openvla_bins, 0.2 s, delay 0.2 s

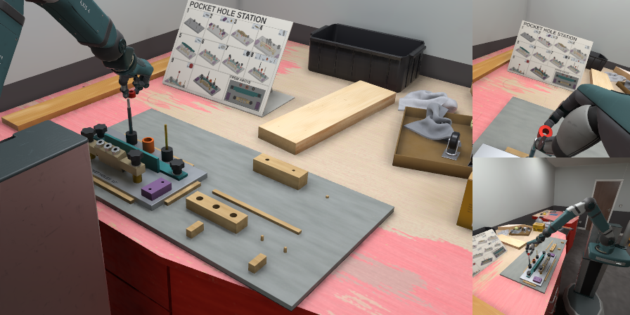R -268 -170 1479, -29 62 73, 73 -34 59, 8, tips 16 30 125, 16 61 126, 6 45 66. Base. Camera 779, 1 -87 -50

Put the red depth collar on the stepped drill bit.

127 131 130 128 127 127 0 128 128 128 128 128 128 128 128 128 128 128 128
